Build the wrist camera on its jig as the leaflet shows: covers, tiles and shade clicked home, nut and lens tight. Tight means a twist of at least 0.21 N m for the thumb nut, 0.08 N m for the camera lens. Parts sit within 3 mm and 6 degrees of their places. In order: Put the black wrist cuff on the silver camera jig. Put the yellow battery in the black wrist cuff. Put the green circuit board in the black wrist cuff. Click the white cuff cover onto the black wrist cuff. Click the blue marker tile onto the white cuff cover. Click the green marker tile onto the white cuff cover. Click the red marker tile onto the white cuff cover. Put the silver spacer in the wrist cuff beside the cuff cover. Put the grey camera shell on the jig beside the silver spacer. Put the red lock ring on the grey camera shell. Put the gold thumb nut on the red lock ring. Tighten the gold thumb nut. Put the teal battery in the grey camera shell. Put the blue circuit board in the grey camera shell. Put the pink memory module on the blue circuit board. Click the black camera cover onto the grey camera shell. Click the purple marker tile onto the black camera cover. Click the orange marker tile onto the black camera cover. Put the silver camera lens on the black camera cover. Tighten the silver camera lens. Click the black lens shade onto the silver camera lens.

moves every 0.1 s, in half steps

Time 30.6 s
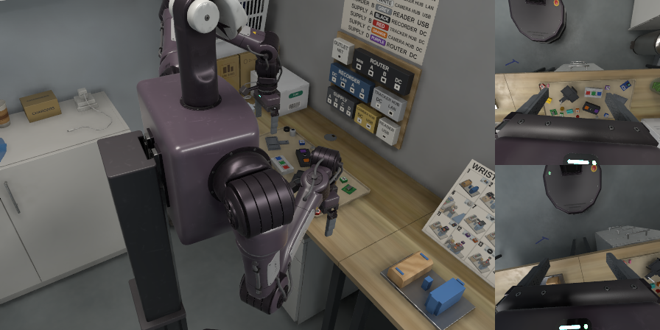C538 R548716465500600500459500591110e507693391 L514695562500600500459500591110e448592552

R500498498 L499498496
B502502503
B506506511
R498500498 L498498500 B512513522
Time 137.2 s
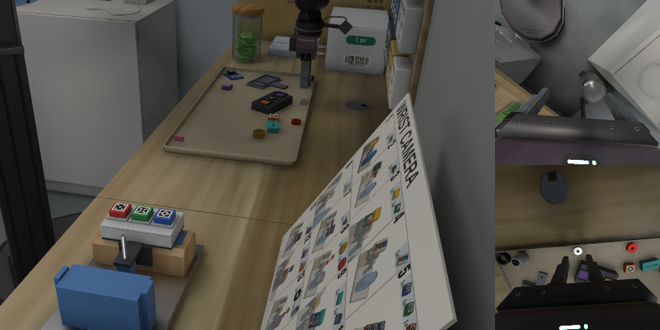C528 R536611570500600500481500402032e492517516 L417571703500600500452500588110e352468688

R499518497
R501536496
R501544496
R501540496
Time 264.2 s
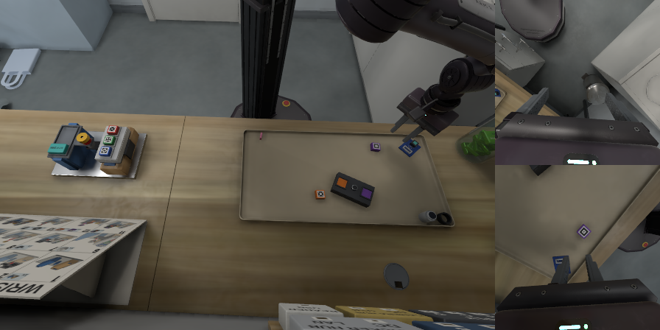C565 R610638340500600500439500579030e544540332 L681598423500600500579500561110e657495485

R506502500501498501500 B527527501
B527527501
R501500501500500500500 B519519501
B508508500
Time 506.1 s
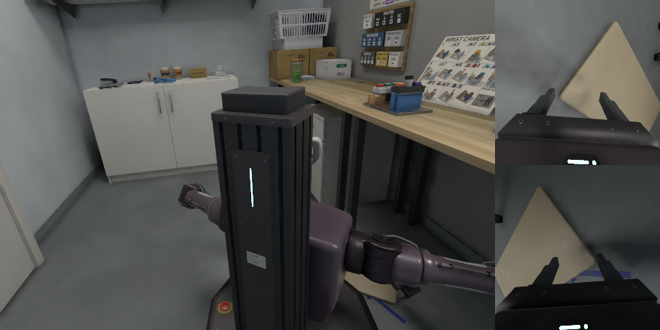C523 R638743469503588548541543419081e649639374 L523743537541588525590457503094e432641506

R489498508502468489529 L511498495511532505500
R489498508502468489500 L511496495512532504500
R489496508502468489500 L511496492511532502500
R487496506502466489500 L511498492509534503500
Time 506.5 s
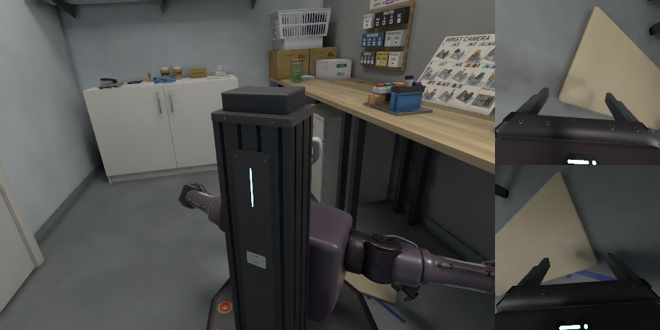C523 R636742470499587549563539433110e650639375 L525742536544587522589461477110e432641506

R487498506502466489500 L511498495509534503500
R490498507502468489500 L511498495511532502500
R490500507502470489500 L511500492511530502500
R492514503501482494500 L510512493507520503500
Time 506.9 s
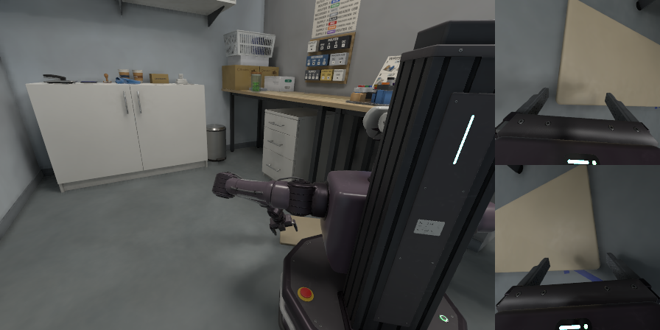C521 R680694479477587544593533483110e729591395 L559694501538586533592465484110e480593443

R492526500501494498500 L508524498
R494530500 L504530499
R496528501500500500500e495506522 L504528499e513508517
R496522501 L502522500
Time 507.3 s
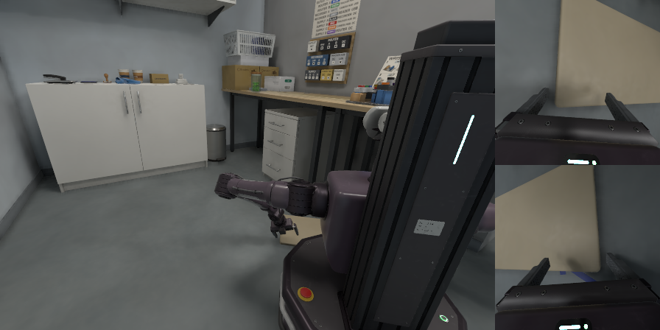C521 R678700479476587544593533486110e728594399 L560700501538587532592467481110e482595446

R497514503 L504516499
R500508498
hold
hold
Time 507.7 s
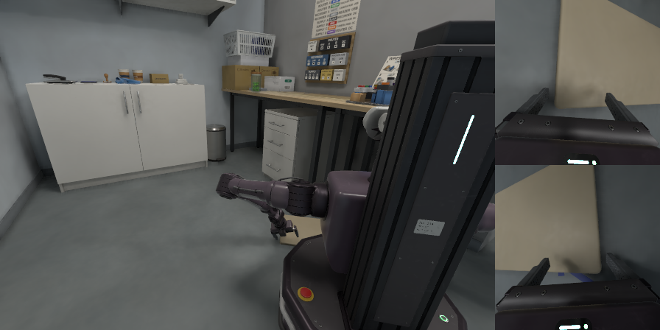C521 R678703479476587544593533486110e727594400 L561703501538587532592466481110e483596447

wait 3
L499500502
hold
hold
L502498500
hold
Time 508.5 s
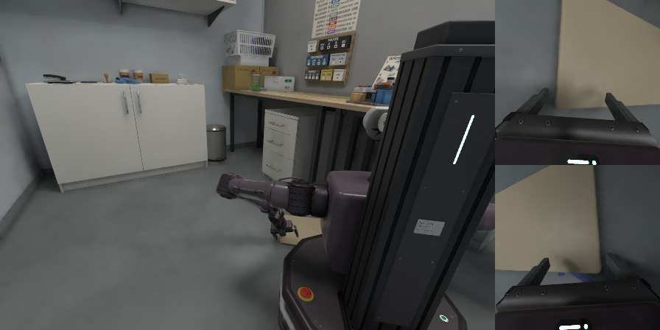C521 R678703479476587544593533486110e727594400 L560703501538587532592466481110e483596447

R500500500
R496502501 L504502499
R492504502 L508504498
R490504502 L510504498
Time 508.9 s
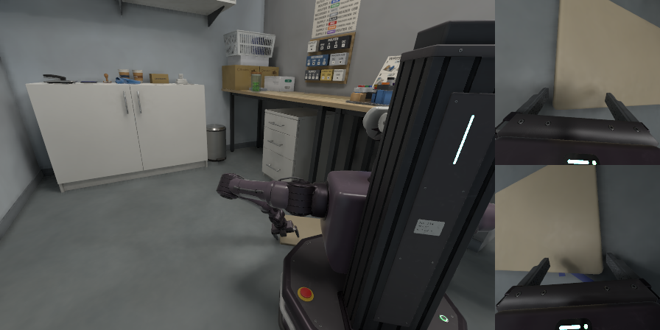C521 R677703480476587544593533486110e727595401 L562703501538587532592466481110e484596448

R490502502 L510502498
R492500502 L508500498
R492500500 L506498499
L506498499
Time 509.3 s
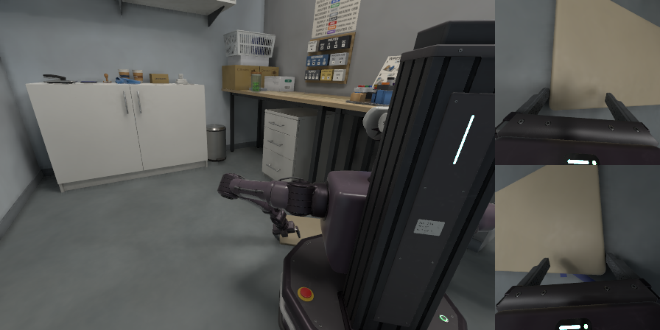C521 R676704480477587544594532485110e727595402 L563704500538587532592467481110e484597448

R492498500
hold
L506498499
R494498501
hold
R494496501
R494492501 L506494499
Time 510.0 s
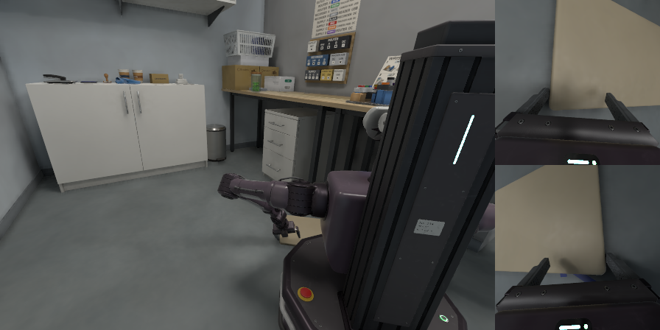C521 R676704480477587544594532485110e727595402 L563704500537587532593467481110e484597449

R494486501 L506488499
R494478501 L506478499
R494472501 L506472500
R495468503 L507468502
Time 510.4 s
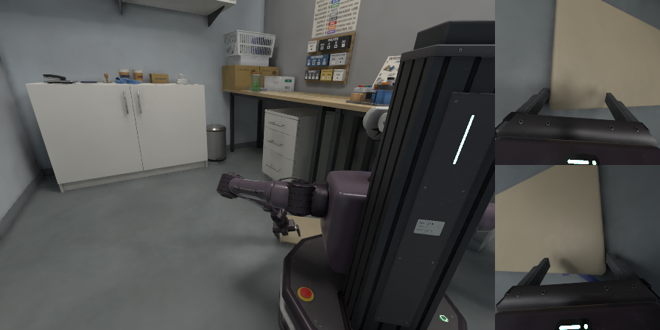C521 R676700480477587544594532485110e727594401 L563700500537587532593467481110e483595448

R495466505 L507466502
R495468505 L507468502
R495474503 L507474502
R495484503 L506484500
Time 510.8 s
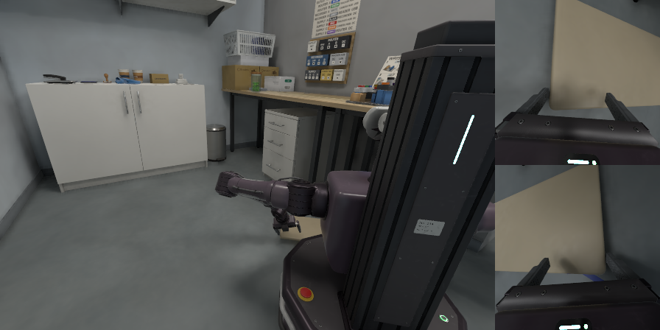C521 R676694481477587544594532485110e728592399 L563694501537587532593468481110e482593446

R494492501
hold
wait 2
B499501499
B499503498
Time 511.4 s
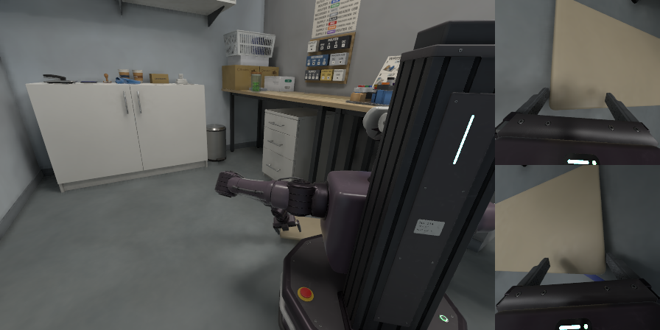C521 R676694480477587544594532485110e728592398 L563694501537587532593467481110e482593446

B498504497
B498505496
B497505495
B497506494
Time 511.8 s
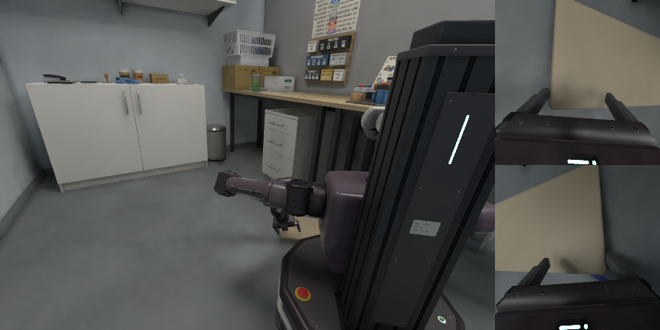C521 R675694479478587544593532484110e726592396 L562694501538587532592467480110e480593447

B496508494
B496509493
B496509493
L506496499 B496509492
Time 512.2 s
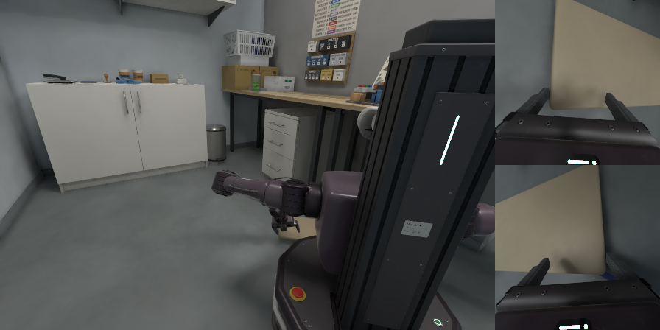C521 R673694476479587544593532482110e722592392 L561694501538587531592467478110e478593448

B496509492
R494496501 B495509492
B495509492
B496509492
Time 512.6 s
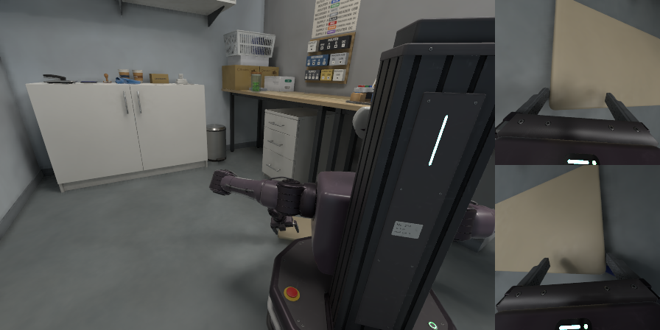C521 R671694474480587545593532480110e718592388 L560694500539587530591467476110e476593450

B496508493
B496508494
B496507494
B497507494
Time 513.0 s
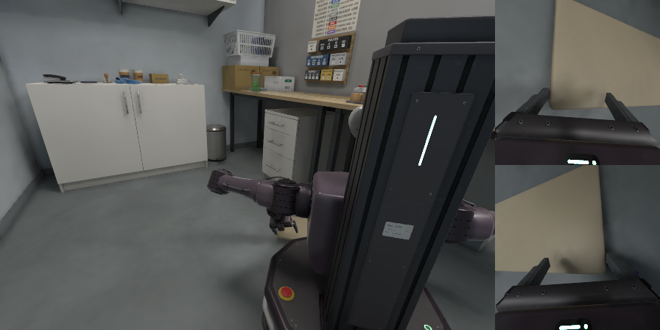C521 R669694471481587545592532478110e715592385 L559694500540587529591467474110e473593451

B498505495
B498504496
B498503497
hold
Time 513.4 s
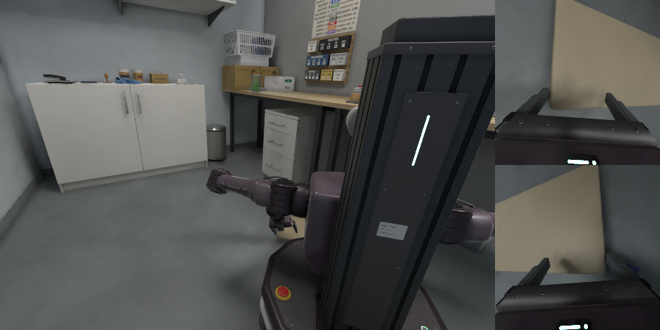C521 R668694469481587546592532477110e713592382 L558694500540587529590467473110e472593452

hold
B500501499
B499502498
B499503498
